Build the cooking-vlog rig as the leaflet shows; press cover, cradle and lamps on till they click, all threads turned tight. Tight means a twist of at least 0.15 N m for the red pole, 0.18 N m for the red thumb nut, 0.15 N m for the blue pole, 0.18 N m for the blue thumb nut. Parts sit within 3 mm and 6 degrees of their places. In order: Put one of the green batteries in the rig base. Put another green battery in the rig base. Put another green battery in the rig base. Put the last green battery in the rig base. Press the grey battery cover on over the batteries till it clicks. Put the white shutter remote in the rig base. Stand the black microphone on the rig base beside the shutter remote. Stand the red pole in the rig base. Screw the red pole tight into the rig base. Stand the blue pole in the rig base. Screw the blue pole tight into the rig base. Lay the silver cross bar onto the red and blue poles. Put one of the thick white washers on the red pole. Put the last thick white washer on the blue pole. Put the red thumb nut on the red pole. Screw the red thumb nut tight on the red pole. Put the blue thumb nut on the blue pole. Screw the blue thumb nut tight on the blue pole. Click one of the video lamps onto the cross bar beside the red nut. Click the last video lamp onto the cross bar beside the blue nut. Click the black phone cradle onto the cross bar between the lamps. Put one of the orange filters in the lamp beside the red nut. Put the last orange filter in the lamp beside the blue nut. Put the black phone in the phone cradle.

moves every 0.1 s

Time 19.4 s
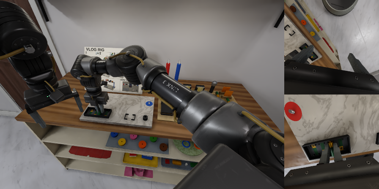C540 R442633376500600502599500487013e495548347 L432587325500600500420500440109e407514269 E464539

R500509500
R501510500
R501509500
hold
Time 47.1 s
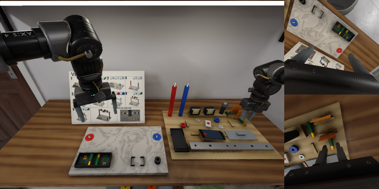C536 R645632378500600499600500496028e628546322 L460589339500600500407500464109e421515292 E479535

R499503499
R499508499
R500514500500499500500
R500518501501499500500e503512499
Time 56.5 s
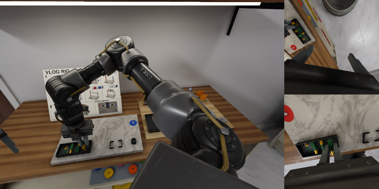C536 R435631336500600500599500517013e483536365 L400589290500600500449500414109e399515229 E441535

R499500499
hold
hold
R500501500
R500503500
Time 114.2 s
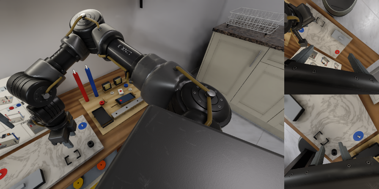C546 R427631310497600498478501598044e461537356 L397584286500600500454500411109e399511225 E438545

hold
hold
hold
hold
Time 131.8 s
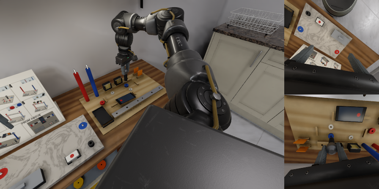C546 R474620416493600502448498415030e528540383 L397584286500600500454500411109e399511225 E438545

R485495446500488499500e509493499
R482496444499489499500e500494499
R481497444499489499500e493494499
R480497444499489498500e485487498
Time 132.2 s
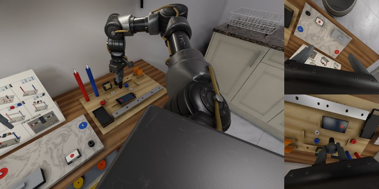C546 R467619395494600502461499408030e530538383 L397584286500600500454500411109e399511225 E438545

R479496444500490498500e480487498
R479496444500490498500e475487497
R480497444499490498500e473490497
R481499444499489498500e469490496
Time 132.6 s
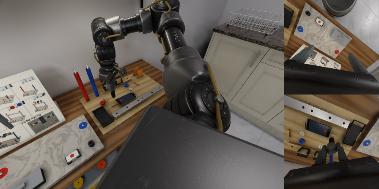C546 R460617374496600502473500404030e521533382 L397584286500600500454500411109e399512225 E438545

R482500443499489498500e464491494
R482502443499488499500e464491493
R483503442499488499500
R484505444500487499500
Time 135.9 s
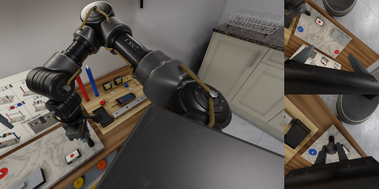C546 R442628313500600500519500402030e469533362 L397584286500600500454500411109e399511225 E438545

hold
R500501500
R500500500500500500510e499496498
R500500500500500500507
hold
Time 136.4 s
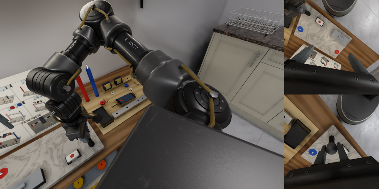C546 R442628313500600500519500402038e468532361 L397584286500600500454500411109e399511225 E438545

R500499500
hold
hold
hold
R500490500
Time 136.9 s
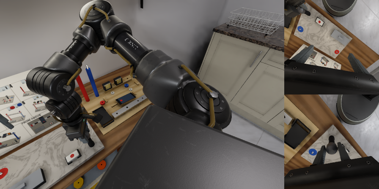C546 R442628313500600500519500402037e469532361 L397584286500600500454500411109e399512225 E438545

R500480501
R498472507500495500500
R495472515500489499500
R487478532500477500500
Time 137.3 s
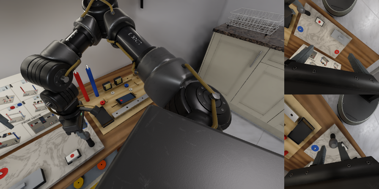C546 R442621315500600500523500403037e473526362 L397584286500600500454500411109e399512225 E438545

R481486546500467500500
R478492555500461500500e521496512
R478493556501460500500e516494508
R478493555501460500500e511494504
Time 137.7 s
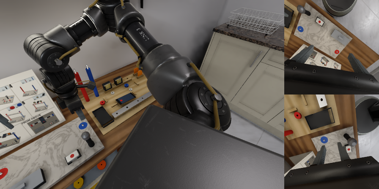C546 R434615334500600500566500425037e481524367 L397585286500600500454500411109e399512225 E438545

R478492554501459500500e507495502
R477492554501460500500e502495499
R477493555501460501500e497494496
R477493556501459501500
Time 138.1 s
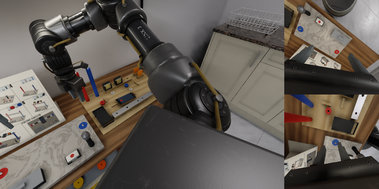C546 R426612353500600500592500462037e482522367 L397584286500600500454500411109e399511225 E438545

R478493554501460500500
R481493546501466500500e484502491
R484495535501474500500e486506493
R491498520501485500500
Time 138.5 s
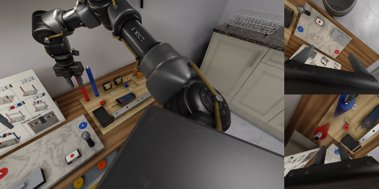C546 R418609374500600500599500513037e477522364 L397584286500600500454500411109e399511225 E438545

hold
hold
R501499500500500501500
R500499500
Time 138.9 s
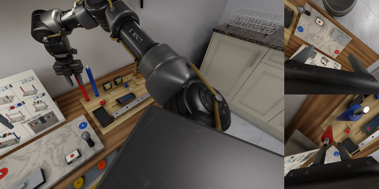C546 R417609375500600500598500518037e476523363 L397584286500600500454500411109e399511225 E438545

hold
R499501504
R498502510
R497503517
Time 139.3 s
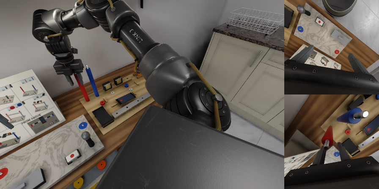C546 R416609377499600500598501518037e476523363 L397584286500600500454500411109e399511225 E438545

R496504522
R497504522
R497502516
R498501509
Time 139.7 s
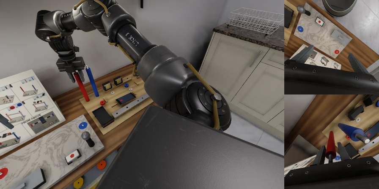C546 R415611385499600500598501518037e472526362 L397584286500600500454500411109e399511225 E438545

R499500504
hold
R500499500500500500500
R500500500500500499463
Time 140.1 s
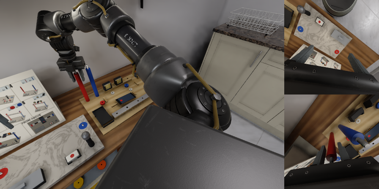C546 R415611386499600500598501518037e472526362 L397584286500600500454500411109e399511225 E438545

hold
R500500499500500500500
hold
hold
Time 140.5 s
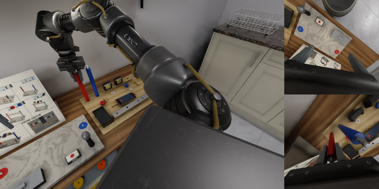C546 R415611386500600500598500518023e471526361 L397584286500600500454500411109e399511225 E438545

hold
hold
hold
R500491500
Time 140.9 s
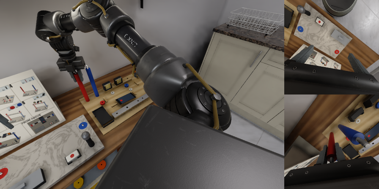C546 R415611386500600500598500518023e471526361 L397584286500600500454500411109e399511225 E438545

R501484498500498500500
R503481485500491501500
R506486469501482503500
R508491454501473504500
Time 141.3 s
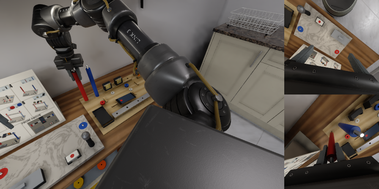C546 R416606381498600501596501529023e475521362 L397585286500600500454500411109e399511225 E438545

R509495448503468504500e526489512
R504497445503465504500e515492506
R498496446503464504500e505491499
R490495450503463501500
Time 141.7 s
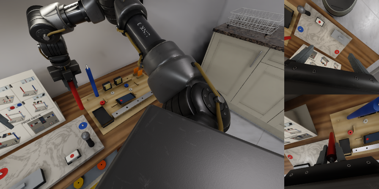C546 R417604361492600503574504567023e482517365 L397585286500600500454500411109e399512225 E438545

R484494454503462499500
R478493458502463497500
R473493460502463497500
R469492461502463498500
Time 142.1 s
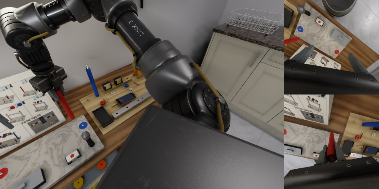C546 R412602346493600502538501592023e472513356 L397584286500600500454500411109e399512225 E438545

R468492462502463498500
R468491461501462498500
R469491462501463498500e470491458
R472492467501467498500
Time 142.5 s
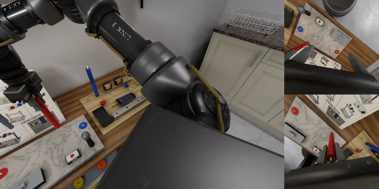C546 R398599330495600501484498599023e460510342 L397584286500600500454500411109e399511225 E438545

R477493473501473499500
R486496484500484500500
hold
R500500500500499500500
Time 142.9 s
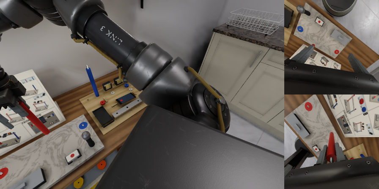C546 R392597322496600501459498591023e455509333 L397584286500600500454500411109e399511225 E438545

hold
hold
B500500505
B500500518
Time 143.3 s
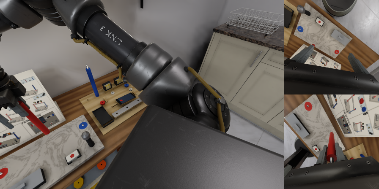C546 R392597322496600501459498591023e455509332 L397584286500600500454500411109e399511225 E438545

R500499499 L500500499 B500500537
B500500554
R498499496 L498500496 B500500562
B500500561
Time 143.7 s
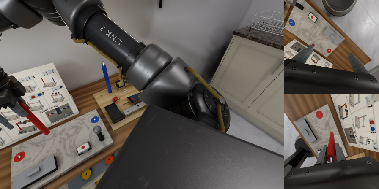C546 R392597322496600501459498591023e455509332 L397585286500600500454500411109e399511225 E438545

B500500550
B500500534
L503499503 B500500515
R502500503 L502499503
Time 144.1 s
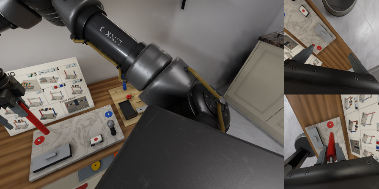C546 R392597322496600501459497591023e455509332 L397584286500600500454500411109e399512225 E438545

hold
L500500501
R500499499
hold
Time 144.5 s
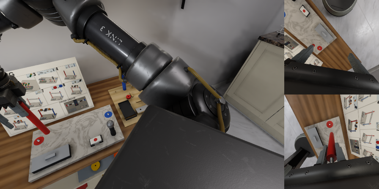C546 R392597322496600501459498591023e455509332 L397584286500600500454500411109e399511225 E438545

hold
hold
E503500
E521494
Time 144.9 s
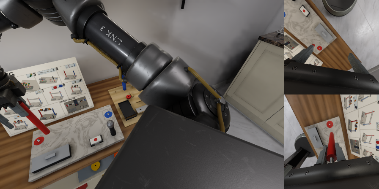C546 R392597322496600501459498591023e455509332 L397584286500600500454500411109e399512225 E438545

E549486
E577477
E588474
E577477
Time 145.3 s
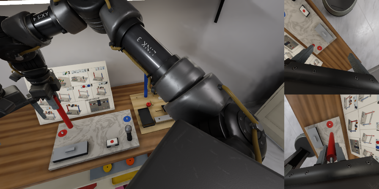C542 R418599345497600502483498598023e481510340 L414586309500600500434500425109e401513250 E452541

hold
hold
hold
hold
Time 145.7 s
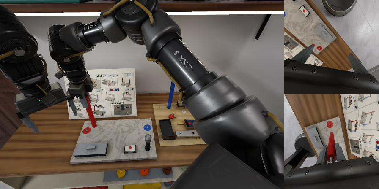C539 R438600357497600502499498600023e500511341 L428587322500600500422500437109e406514265 E461538

hold
hold
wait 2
Re501510507
Re502518512
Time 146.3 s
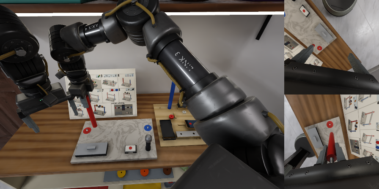C539 R439600357497600503500497600023e500512342 L428587322500600500422500437109e406514266 E462538

Re502523514
Re500523512
Re499524511
Re498522509
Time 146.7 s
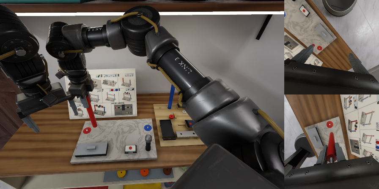C539 R439600357497600502500498600023e501521347 L428587322500600500422500437109e406514266 E462538

R496501499499496497500
R489502499497491493500
R481503499496485491500
R474505499496481493500
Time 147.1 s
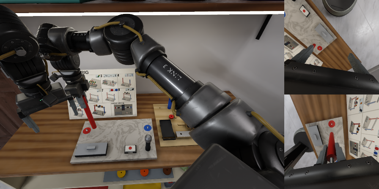C539 R434601357505600498486503599023e491525341 L428587322500600500422500437109e406514265 E462538

R473508502499478500500e469505472
R474511505503476509500e500497499
R482509506503476510500e512493509
R488508505500475505500e497502498
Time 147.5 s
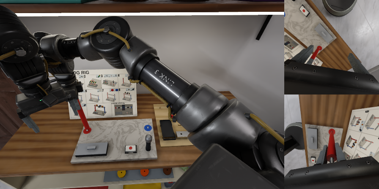C539 R425605358498600500456499590023e484526335 L428587322500600500422500437109e405514265 E462538

R493505503499480499500e488506489
R494502500e491505492
hold
hold
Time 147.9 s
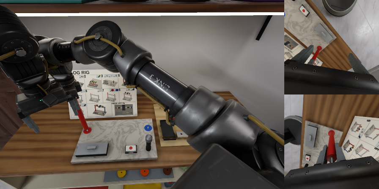C539 R424606359500600500445500583023e482528333 L428587322500600500422500437109e406514266 E462538

hold
hold
R500499499500500500500
R499500499
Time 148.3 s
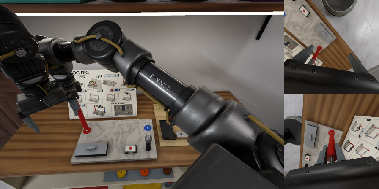C539 R424606359500600500445500583023e481528333 L428587322500600500422500437109e406514266 E462538

R500500499
R501503499
R501504499
R500506500
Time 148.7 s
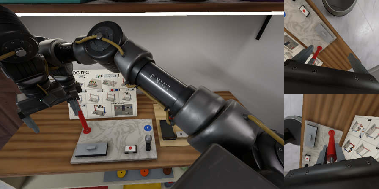C539 R424607359500600500445500583023e481528333 L428587322500600500422500437109e406514266 E462538

R500506500
R500506500
R500505499
R500504500
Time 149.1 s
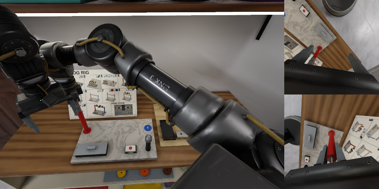C539 R424609359500600500445500583023e481529334 L428587322500600500422500437109e406514266 E462538

hold
R501501500
hold
hold
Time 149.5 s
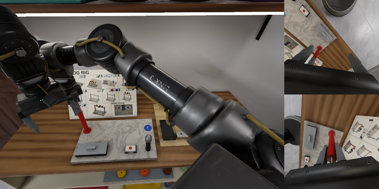C539 R424610359500600500445500583023e481530334 L428587322500600500422500437109e406514266 E462538

R500500500500514500505
R500500500500530500500
R500500500500547500500e499504500
R500500500500555500500e500501500
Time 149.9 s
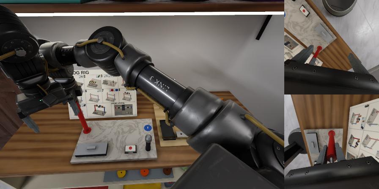C539 R424609359500600500484500599023e481531334 L428587322500600500422500437109e406514266 E462538

R500500500500561500500e501498500
R500500500500562500500e500499500
R500500500500563500500e500500500
R500500500500563500500e500501500
